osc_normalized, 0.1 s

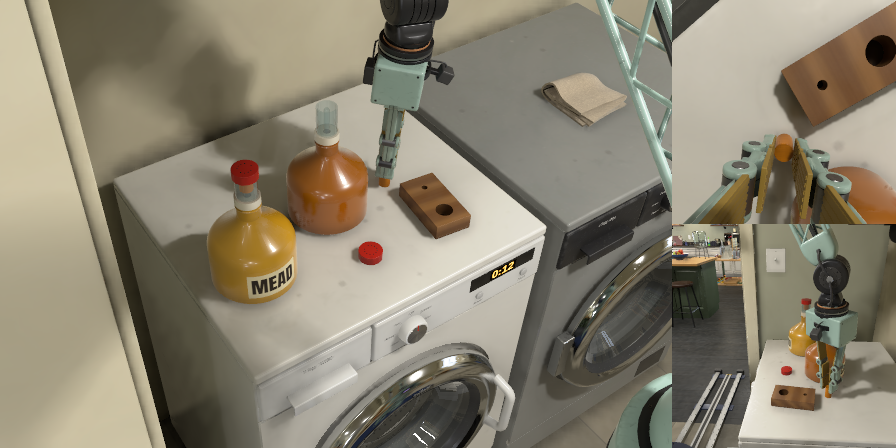R 778 -57 54, 6 6 -100, -71 71 0, 20. Camera -151 669 1020, 60 -40 -69, -55 -83 0

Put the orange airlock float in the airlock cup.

[-0.001, 0.000, 0.064, 0.000, 0.000, 0.000, 1.00]
